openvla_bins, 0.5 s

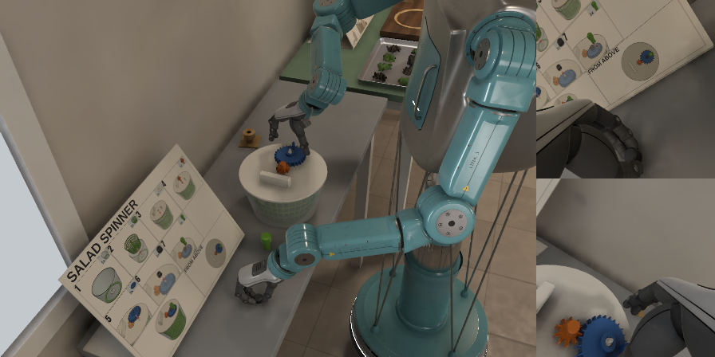R 55 -92 1351, 6 75 66, -76 -40 52, 94, tips 15 -7 124, 24 101 126, 6 101 125. L -21 269 1194, 6 75 66, 100 -1 -9, 12, tips 15 -34 124, 24 -61 125, 7 -60 125. Base. Camera 1006, -6 -75 -66

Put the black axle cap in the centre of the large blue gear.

138 65 162 125 90 94 249 128 128 128 128 128 128 128 128 128 128 128 128 128 128 128 0 128 128 128 128 128 128 128 128 128 128 128 128
